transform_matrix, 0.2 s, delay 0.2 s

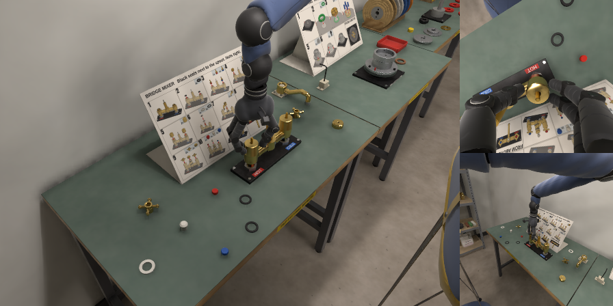R 637 -242 114, 0 1 -100, 73 69 1, 45, tips 0 -34 177, 15 33 178, -15 34 178. Camera 313 507 844, 34 -64 -69, -88 -47 0
matrix: -0.688 0.726 0.001 0.637 0.726 0.688 0.007 -0.242 0.005 0.005 -1.000 0.114; gripper: 0.045; thumb: 0.000 -0.034 0.177; index: 0.015 0.033 0.178; middle: -0.015 0.034 0.178

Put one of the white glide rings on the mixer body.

matrix: -0.688 0.726 0.001 0.638 0.726 0.688 0.007 -0.242 0.005 0.005 -1.000 0.129; gripper: 0.048; thumb: 0.000 -0.036 0.177; index: 0.015 0.035 0.178
